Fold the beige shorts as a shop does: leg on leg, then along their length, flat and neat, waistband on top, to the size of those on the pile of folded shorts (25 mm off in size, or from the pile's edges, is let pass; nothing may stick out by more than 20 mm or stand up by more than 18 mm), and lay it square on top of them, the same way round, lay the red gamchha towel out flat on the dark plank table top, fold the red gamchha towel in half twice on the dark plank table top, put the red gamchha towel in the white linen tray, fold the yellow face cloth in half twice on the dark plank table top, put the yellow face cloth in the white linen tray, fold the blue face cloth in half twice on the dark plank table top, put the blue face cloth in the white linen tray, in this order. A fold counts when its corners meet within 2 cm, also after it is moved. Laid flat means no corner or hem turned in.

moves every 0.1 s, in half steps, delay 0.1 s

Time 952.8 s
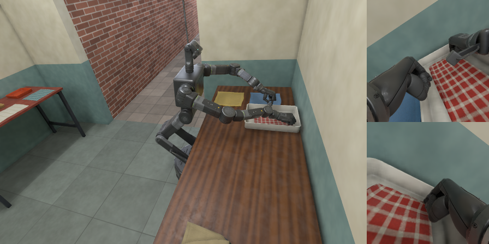C535 R667737543550586503582453468000t521544580i517550625m506544574r490540566l478538559e547694529 L644718589515596476407522530000t521456580i517452625m506456574r490460566l477461559e590678684

R496448499 L473454553520496504500e498456528
R488444495499498503500 L474460548516498503500
R474442491498498507500e491464459 L474464544512498505500
R455440485499500511500i500499500e482460443 L475468541510500505500
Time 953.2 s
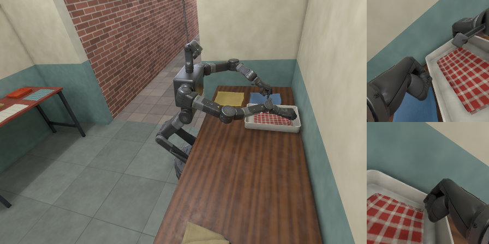C535 R666726543549587503583454469000t521544580i517548624m506544574r490540566l478538559e547690524 L639710599514598488406517530000t521456580i517452625m506456574r490460566l477461559e590669690

R439438482498500513500 L476470537508500504500
R426440478499498517500 L476474535508500504500
R419442476498498520500 L477474533508498504500
R414448475498500521500 L476478531
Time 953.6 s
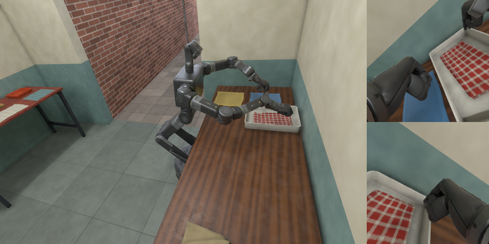C535 R654715539541591502587461469000t521544580i517547624m506544574r490540566l478538559e542682512 L634705607511599493406512531000t521456580i517452625m506456574r490460566l477461559e588666695

R412452476498500521500 L476482529506500504500
R415462477498500520500i500501500e459464452 L478486528506500504500
R418470480497498518500e461466458 L479488526506500504500
R421474481497500518500 L478490524505500503500
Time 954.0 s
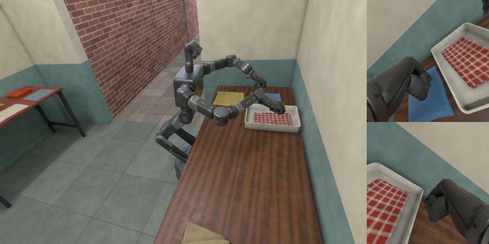C535 R637707535529596500591472470000t521544580i517546624m506544574r490540566l478538559e534675501 L630702613508600497405509531000t521456580i517452625m506456574r490460566l477461559e586663700

R421478483497500518500i500502501 L476492524505500503500
R422478487499500515500i500502501 L478490524505500503500
R420480486499500515500 L478492524506500504500
R418482486499500515500 L478492522
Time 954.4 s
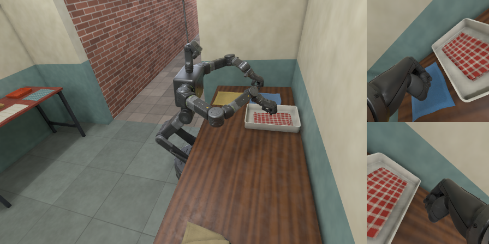C535 R621703531519598499594482470000t521544580i518548624m506544574r490540566l478538559e526671494 L626700618507600500405506531000t521456580i517452625m506456574r490460566l477461559e585662703

R416482487497502516500 L477494520503500503500
R415484490497502516500e460478475 L479494519503500503500
R415486490497502516500 L479494519503500503500
R412490488499500515500 L480494517503500503500
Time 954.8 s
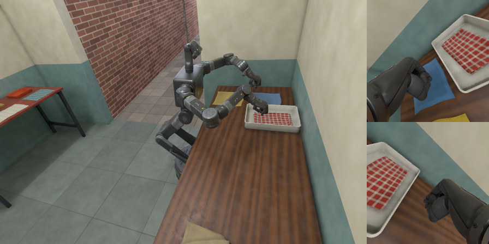C535 R604700529509600496595490470000t521544580i518548625m506544574r490540566l478538559e517668488 L622699622504600502405503531000t521456580i517452625m506456574r490460566l477461559e583661706

R415490490499500515500 L480494515503500503500
R428494492498502513500 L482496510503500503500
R446496494499502509500 L488498508e497490503
R470498497
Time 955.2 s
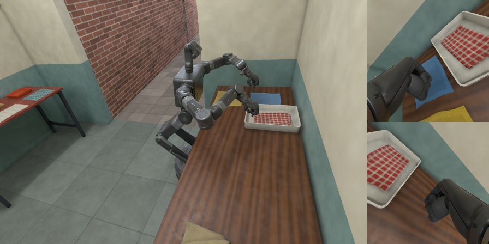C535 R588699527500600495595498469000t521544580i518548625m506544574r490540566l478538559e509665484 L618699625502600504405501531000t521456580i517452625m506456574r490460566l477461559e582661708

R489498499499500503500 L497498503
hold
hold
hold
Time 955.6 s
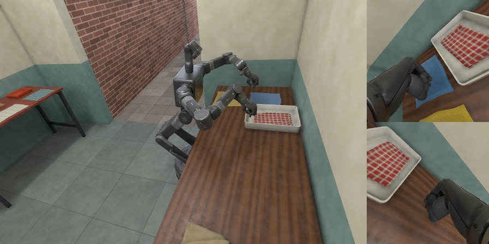C535 R586699527498600494595500469000t521544580i518548625m506544574r490540566l478538559e507665483 L618699625502600504405500531000t521456580i517452625m506456574r490460566l477461559e581660709

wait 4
Lt500500502i500497501m500500501
L496498501t499502518i499483504m500499512r500501505l500501501
Lt497519538i500464504m499488532r499499524l501503515
Lt495542540i503455500m498461546r498473550l499490539
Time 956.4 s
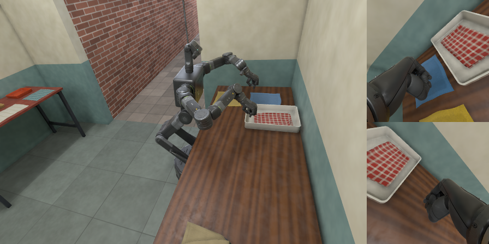C535 R586699527498600494595500469000t521544580i518548625m506544574r490540566l478538559e507665483 L618699625502600504405500531000t520457592i516440628m506457583r490461570l478462561e581660709

Lt496551522i505462495m499442535r498446548l494457546
Lt498535505m499459517r499438526l494435524
Lt499517498i502490497m500478501r500467506l496452503
Lt499507498m500490499r500484498l499475493
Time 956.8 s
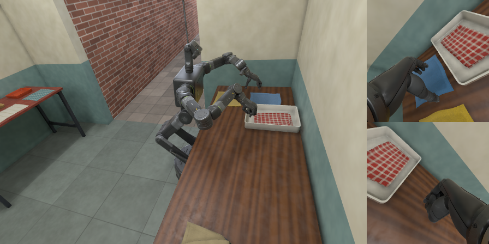C535 R586699527498600494595500469000t521544580i518548625m506544574r490540566l478538559e507665483 L618699625502600504405500531092t516508624i521400626m504402626r488403624l472411608e581660709

Lr500493498
Lm500496500l500496498
Rt499500508i499509502m500500504r500500501 Ll500498499
Rt498493528i499527505m499503521r500498513l501499506
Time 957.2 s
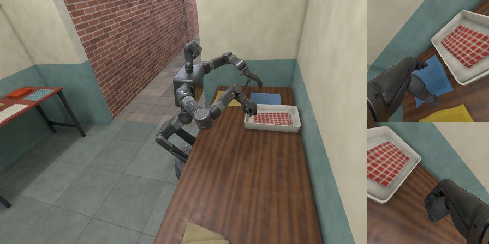C535 R586699527498600494595500469000t521544580i518548625m506544574r490540566l478538559e507665483 L618699625502600504405500531096t515512623i521397625m504394625r488394622l472396603e581660709

Rt496469542i501545502m498524542r499507537l500501527
Rt495447532i503547498m498548543r497544552l497525546
Rt496453514i504531496m499556526r498561539l492559537
Rt498474500i503517496r499550515l494561513
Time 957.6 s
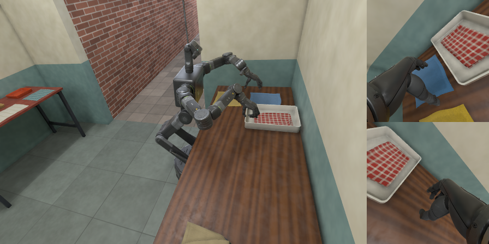C535 R586699527498600494595500469067t516505625i519595627m504579623r488565618l475551602e507665483 L618699625502600504405500531096t515512623i521397625m504394625r488394621l472395602e581660709

Rt500491498m500518500l499534496
Rt500497499r500512498l501514493
hold
Rl500504498 B497500500
